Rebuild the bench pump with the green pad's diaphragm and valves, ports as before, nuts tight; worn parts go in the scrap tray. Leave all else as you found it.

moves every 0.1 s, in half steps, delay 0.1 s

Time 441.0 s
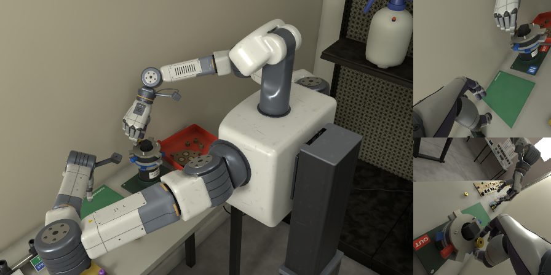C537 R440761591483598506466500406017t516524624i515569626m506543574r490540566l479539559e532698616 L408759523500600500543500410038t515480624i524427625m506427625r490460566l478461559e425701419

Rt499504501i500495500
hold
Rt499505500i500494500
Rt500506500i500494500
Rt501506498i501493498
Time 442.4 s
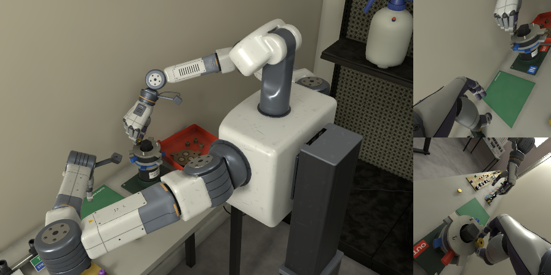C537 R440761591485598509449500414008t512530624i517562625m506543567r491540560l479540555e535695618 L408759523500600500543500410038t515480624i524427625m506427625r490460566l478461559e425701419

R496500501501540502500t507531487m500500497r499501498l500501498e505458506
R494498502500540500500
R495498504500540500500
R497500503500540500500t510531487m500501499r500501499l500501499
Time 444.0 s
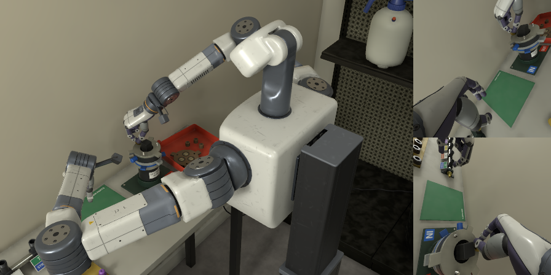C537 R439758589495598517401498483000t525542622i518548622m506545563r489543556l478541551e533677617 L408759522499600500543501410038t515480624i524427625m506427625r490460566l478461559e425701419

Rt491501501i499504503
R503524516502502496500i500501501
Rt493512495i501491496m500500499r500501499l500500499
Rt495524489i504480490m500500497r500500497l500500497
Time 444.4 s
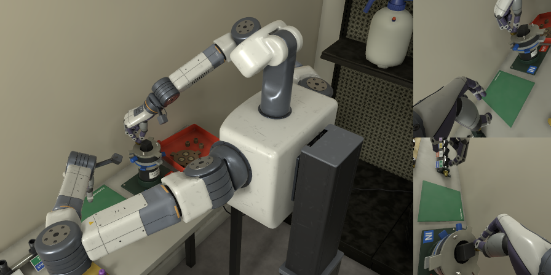C537 R439758589496598517401498486000t523541624i517549624m506543574r490540566l479539559e533677617 L408759522499600500543501410038t515480624i524427625m506427625r490460566l478461559e425701419

R497504505500500500500t497531484i506473484
Rm500500497r500500497l500500497
Rm500500497r500500497
Rm500500497r500500497l500501498
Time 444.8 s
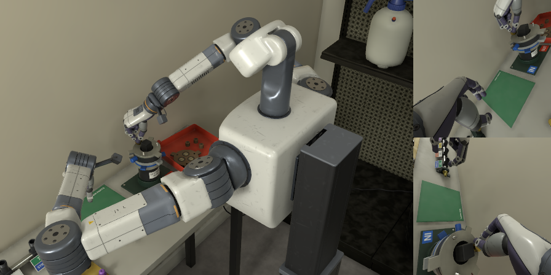C537 R438758589495599517401498486000t526545623i517548624m506543571r490540563l479539556e533677617 L408759523500600500543500410038t515480624i524427625m506427625r490460566l478461559e425701419

Rt494526486m500500497r500500497l500501498
R503502503m500500497r500500497l500501498
R501496502m500500497r500501497l500501498
R501486502m500500497l500501498
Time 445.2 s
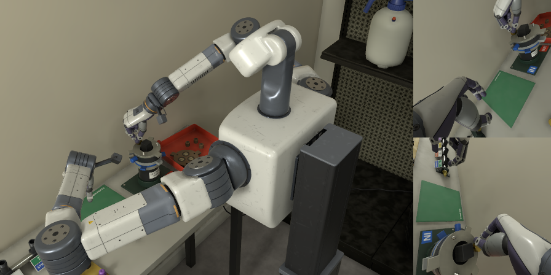C537 R438758589496598517401498486000t526546622i517548624m506544567r491540559l479541553e533677617 L408759523500600500543500410038t515480624i524427625m506427625r490460566l478461559e425701419

R500476500t493522488i505478487m500500497r499501498l500501498
R500476497t493525486i505476485m500501498r499501499
R500486497i505475485
Rm500501499r500502499
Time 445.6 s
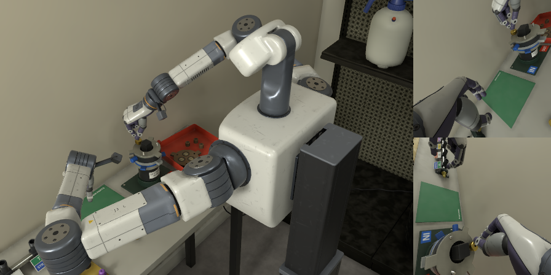C537 R439754589496598517401498486000t526547622i517547624m506544563r490541557l478542551e534675617 L408759523500600500543500410038t515480624i524427625m506427625r490460566l478461559e425701419

hold
hold
R500502500500494500500t495522488i505477486
R501502502499486498500t494509494i502490494m500499504r500499502l501499502
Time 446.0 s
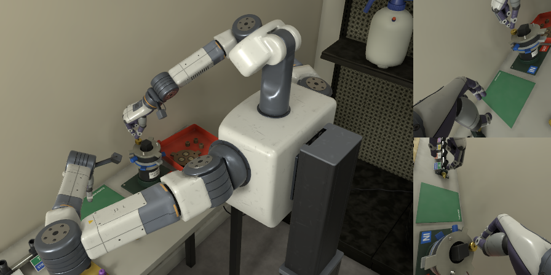C537 R439754589496598517401498486000t526547622i517547624m506545563r490543556l478542551e534674617 L408759523500600500543500410038t515480624i524427625m506427625r490460566l478461559e425701419

R503504503499478498500t491489500i498510501m500500507r500499504l501498505e503492500
R503504503500472500500t489477502i496522503m500499509r500498509l501497506
R504506505502468499500t490478502i496521503l500499506
R504506505500468497500m500499504
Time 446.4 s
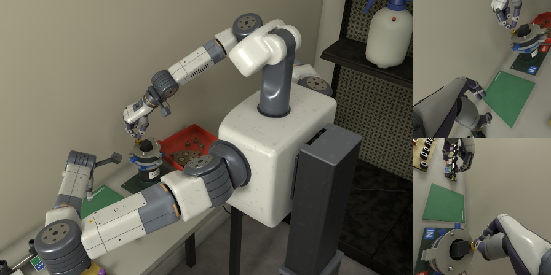C537 R439754590494599516404499471000t520538622i516557625m506544569r490541561l479540555e535673617 L408759523500600500543500410038t515480624i524427625m506427625r490460566l478461559e425701419

R501504504500468500500t499495500m500500502r500500502l500500502
R502506506500468500500t499499501m500500502l500500501
R504506505502472499500
R503504503502478499500
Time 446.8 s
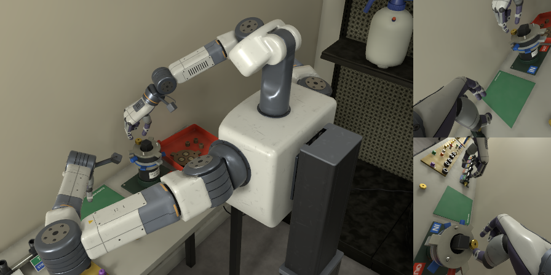C537 R439755590491599514414500449018t516524624i514570627m507543574r490541566l479539559e537679619 L408759523500600500543500410038t515480624i524427625m506427625r490460566l478461559e425701419

R501502502500484500500t500501500
R501502502500488500500
hold
hold
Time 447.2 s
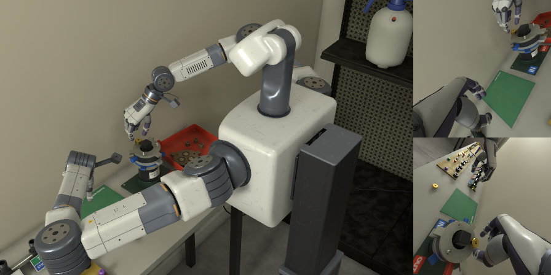C537 R440756591490599514421500439018t516524624i514571627m507543574r490541566l478539559e538684620 L408759523500600500543500410038t515480624i524427625m506427625r490460566l478461559e425701419

hold
hold
Rt499501500
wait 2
R499512498
R499522498
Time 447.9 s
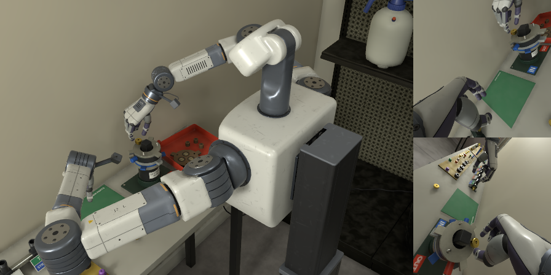C537 R440756591490599514422501438017t515525624i514571627m507543574r490541566l478539559e538684620 L408759523500600500543500410038t515480624i524427625m506427625r490460566l478461559e425701419

R499526498e496510498
R500522500e496508498
R500512500e496502498
hold
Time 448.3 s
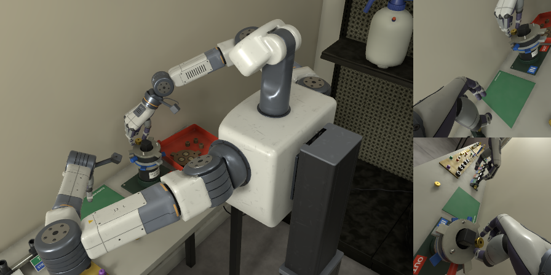C537 R440761591490599514422501438017t515525624i514571627m507543574r490541566l478539559e537686619 L408759523500600500543500410038t515480624i524427625m506427625r490460566l478461559e425701419

hold
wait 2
R498498501
hold
R500500500
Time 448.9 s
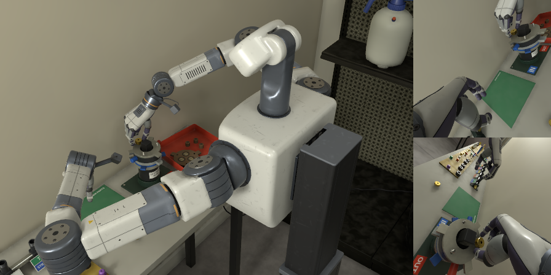C537 R440761591490599514422501438017t515525624i514571627m507543574r490541566l478539559e536686619 L408759523500600500543500410038t515480624i524427625m506427625r490460566l478461559e425701419

hold
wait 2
R500500500500492500500
R500500500500484500500
R501500502498476501500
